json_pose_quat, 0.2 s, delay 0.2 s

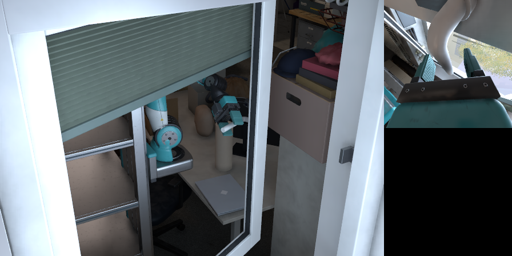R 368 -365 1446, -10 -83 -55, 24 -55 80, 62. Camera -395 -1608 2189, 39 80 -46, 90 -44 -2
{"arm": {"position": [0.368, -0.365, 1.446], "rotation": [0.464, 0.876, 0.085, -0.100], "gripper": 0.062}}

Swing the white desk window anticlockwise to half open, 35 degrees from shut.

{"arm": {"position": [0.402, -0.340, 1.458], "rotation": [0.477, 0.859, 0.144, -0.117]}}
